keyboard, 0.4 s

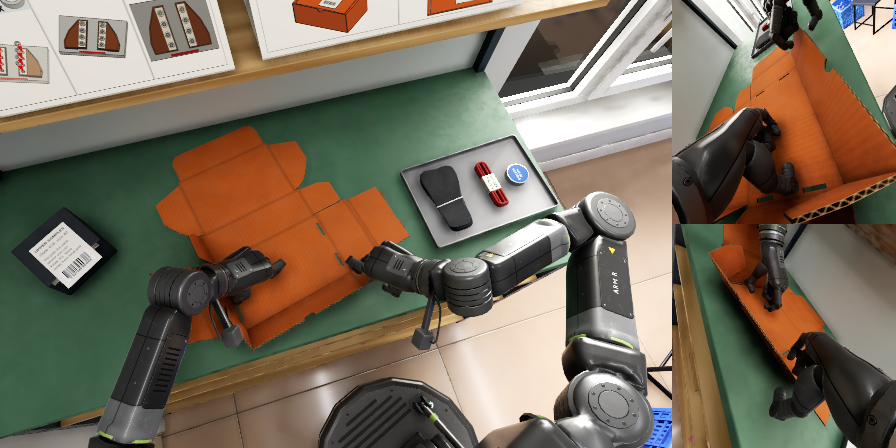R 90 771 209, -16 98 9, -85 -18 49, 29, tips 16 16 107, 16 78 107, 6 43 74, -10 40 66, -21 39 59. L -131 803 203, -1 100 1, -76 0 -65, 29, tips 16 -17 107, 16 -78 107, 6 -44 74, -9 -40 66, -21 -39 59. Base. Camera 1652, 3 92 39, 100 -3 0

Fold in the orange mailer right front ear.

R> a7 r14 w33 k1 q2 L> z2 thumb 0 1 1 index 0 0 1
